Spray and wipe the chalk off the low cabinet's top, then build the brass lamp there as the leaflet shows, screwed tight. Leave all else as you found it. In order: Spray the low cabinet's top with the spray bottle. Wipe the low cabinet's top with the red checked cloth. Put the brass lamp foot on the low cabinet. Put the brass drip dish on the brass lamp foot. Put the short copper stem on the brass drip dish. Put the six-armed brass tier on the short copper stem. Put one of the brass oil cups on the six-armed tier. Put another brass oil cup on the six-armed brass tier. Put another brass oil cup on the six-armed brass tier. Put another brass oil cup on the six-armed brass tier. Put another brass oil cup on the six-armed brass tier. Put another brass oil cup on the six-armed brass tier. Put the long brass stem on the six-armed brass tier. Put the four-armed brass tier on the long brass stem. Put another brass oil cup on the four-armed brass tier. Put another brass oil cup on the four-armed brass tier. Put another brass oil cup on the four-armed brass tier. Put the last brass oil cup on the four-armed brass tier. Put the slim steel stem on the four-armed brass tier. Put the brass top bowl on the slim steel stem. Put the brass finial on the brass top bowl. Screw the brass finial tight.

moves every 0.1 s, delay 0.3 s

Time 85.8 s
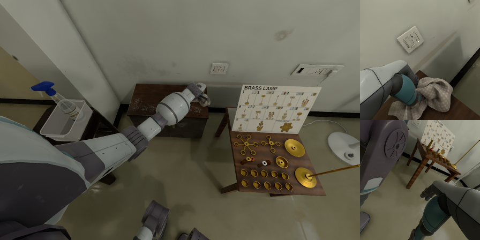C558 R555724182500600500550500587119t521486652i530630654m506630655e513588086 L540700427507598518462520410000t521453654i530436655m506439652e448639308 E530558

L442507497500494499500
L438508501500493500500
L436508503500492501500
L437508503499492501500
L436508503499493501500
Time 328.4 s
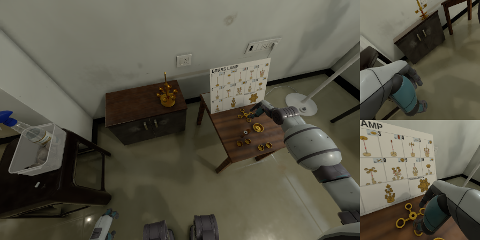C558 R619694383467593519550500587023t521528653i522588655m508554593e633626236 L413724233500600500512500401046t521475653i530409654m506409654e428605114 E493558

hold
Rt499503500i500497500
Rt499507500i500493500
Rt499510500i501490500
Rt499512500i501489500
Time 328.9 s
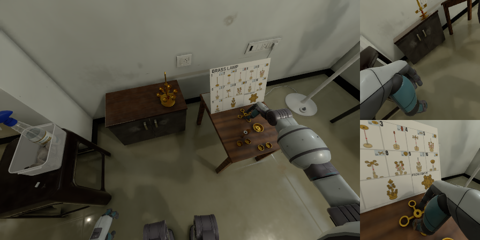C558 R617700384467593518549500587023t522528653i522588655m508554593e630628239 L414724233500600500512500401046t521475653i530409654m506409654e428605114 E493558

Rt499512500i501495500
Rt499507500i501495500
Rt499503498i500497499
Rt499507497i501492498m500500497
Rt499512496i501488496m500499496
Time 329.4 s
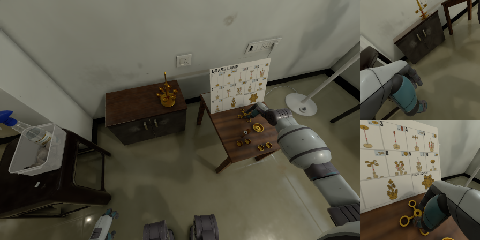C558 R616699384467593518549501587011t523534654i523577655m508554593e630628239 L414724233500600500512500401046t521475653i530409654m506409654e428605114 E493558

Rt500514496i502489496
Ri502489497m500500496
Rt499513497m500500496
Rm500500496
Rm500500496
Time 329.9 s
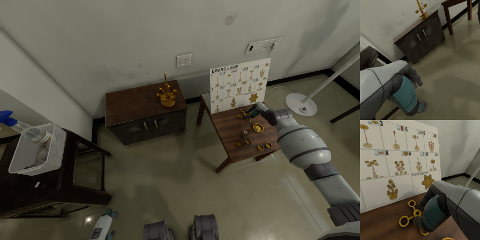C558 R616700384467593518549501587008t523535653i524574654m508553589e630628239 L414724233500600500512500401046t521475653i530409654m506409654e428605114 E493558

Rt499512497m500500496
Rt500509498i501493498m500500498
Rt500503499i500498499m500500501
R500502500t500499500i500501500m500500503
hold
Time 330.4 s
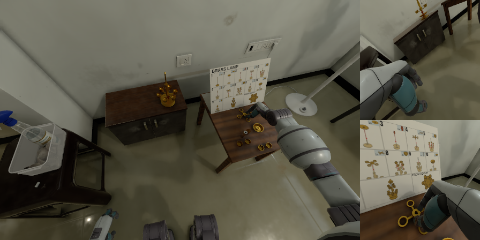C558 R616700384467593518549500587006t523537653i524573654m509554583e630628238 L414724233500600500512500401046t521475653i530409654m506409654e428605114 E493558

R500501499t500499500m500500501
Rt500498500i500501500
R499501500t500496500i500503500
R496501501500498500500t499493500i499509500m500500502
R493501502500497500500t498492501i498510500m500500503
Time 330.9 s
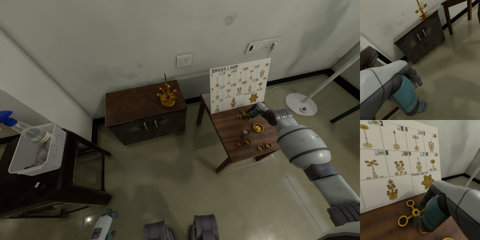C558 R616700384467593518549500587008t523536653i524575654m509553585e630628238 L413724233500600500512500401046t521475653i530409654m506409654e428605114 E493558

R495501502t498492501i499507500m500501506
R497502501500499500500t498493501i499502500
Rm500500503
Rt498494501m500500502
Rm500500502
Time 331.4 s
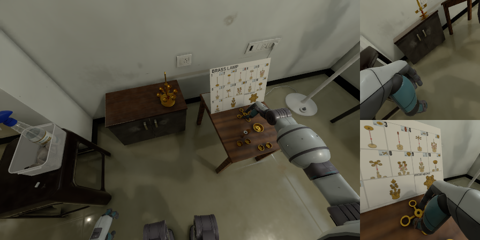C558 R615700385467593517546500589019t522530653i523585654m509554589e630628239 L414724233500600500512500401046t521475653i530409654m506409654e428605114 E493558

Rt499502500i500498500
Rt499507500i500495500
Rt500511500i501492501
Rt499512500i501490501
Rt499503499i500499499
Rt499504498i500497498m500500498
R500503501t499509497i501493497m500499496
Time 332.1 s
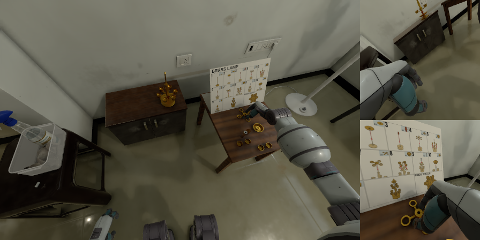C558 R615699385466593517546501589016t522532654i523581655m509554593e631628240 L414724233500600500512500401046t521475653i530409654m506409654e428605114 E493558

Rt500512497i502490497
Rm500500496
Rt500513497i502490497m500500496
Rm500500496
Rm500500496
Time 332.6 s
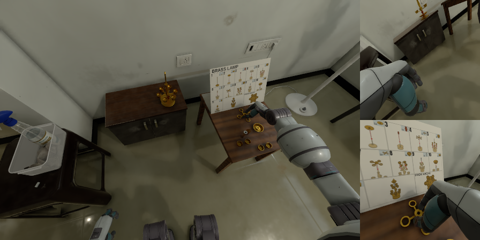C558 R614700385466593517546501589010t523535653i524577654m509553590e630628240 L414724233500600500512500401046t521475653i530409654m506409654e428605114 E493558

Rm500500496
hold
R500499500m500500496
R500496500
R501493501
